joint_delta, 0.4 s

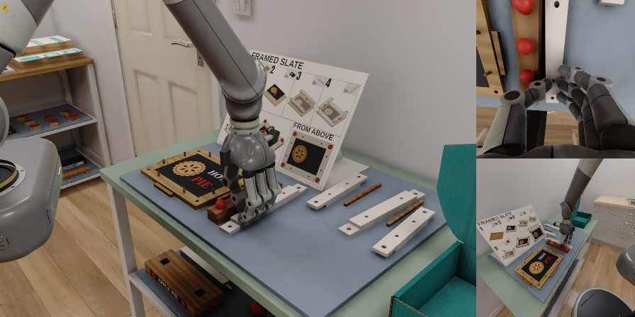R joints -35 38 -22 116 16 36 48, 520 130 51, 0 -1 -100, 47 -88 1, 8, tips 0 -19 176, 30 13 178, 0 13 179, -30 13 178. Torso joints 777. Base. Camera 298 -665 563, 22 87 -43, 96 -27 -4

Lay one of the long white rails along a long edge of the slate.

R485473483504477526506492t500529486i500486494m500485493r500485494 B500500500
